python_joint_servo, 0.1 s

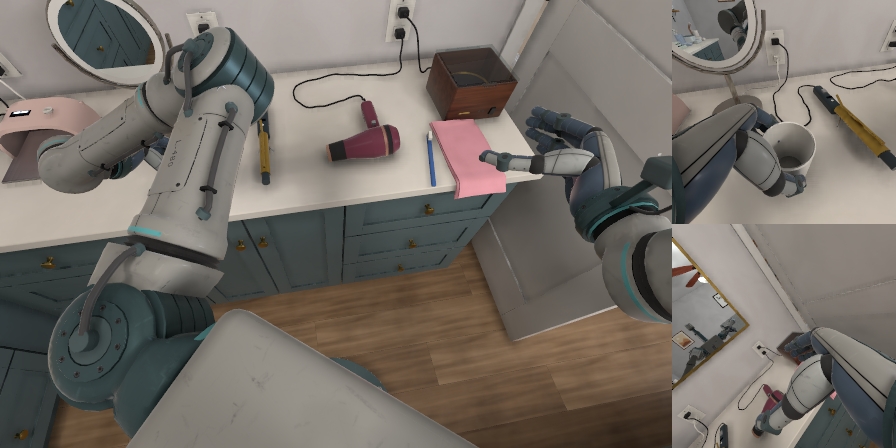R joints 141 68 47 142 16 38 -23, 489 -32 320, 31 91 -28, 95 -33 -1, 93, tips 15 -10 122, 21 103 119, 4 105 123, -13 105 119, -28 101 98. L joints 104 14 -69 113 -87 109 66, 355 560 75, 39 -40 -83, -72 -69 0, 61, tips 16 -8 123, 21 -85 123, 4 -83 123, -13 -78 120, -28 -78 107. Torso joints 767. Camera 109 32 607, 44 24 -86, 48 -88 0
right.servo_j([2.469, 1.191, 0.823, 2.481, 0.275, 0.657, -0.399])
right.gripper.move(0.093)
right.move_thumb(0.015, -0.010, 0.122)
right.move_index(0.021, 0.103, 0.119)
right.move_middle(0.004, 0.105, 0.123)
right.move_ring(-0.013, 0.105, 0.119)
right.move_little(-0.028, 0.101, 0.098)
left.servo_j([1.818, 0.248, -1.212, 1.967, -1.514, 1.898, 1.155])
left.gripper.move(0.061)
left.move_thumb(0.016, -0.008, 0.123)
left.move_index(0.021, -0.085, 0.123)
left.move_middle(0.004, -0.083, 0.123)
left.move_ring(-0.013, -0.078, 0.120)
left.move_little(-0.028, -0.078, 0.107)
torso.move(0.767)

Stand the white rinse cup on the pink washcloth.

right.servo_j([2.471, 1.191, 0.823, 2.481, 0.278, 0.657, -0.400])
left.servo_j([1.965, 0.304, -1.177, 1.966, -1.552, 1.755, 1.149])
left.gripper.move(0.047)
left.move_thumb(0.016, -0.032, 0.119)
left.move_index(0.021, -0.070, 0.122)
left.move_middle(0.004, -0.073, 0.122)
left.move_ring(-0.012, -0.075, 0.120)
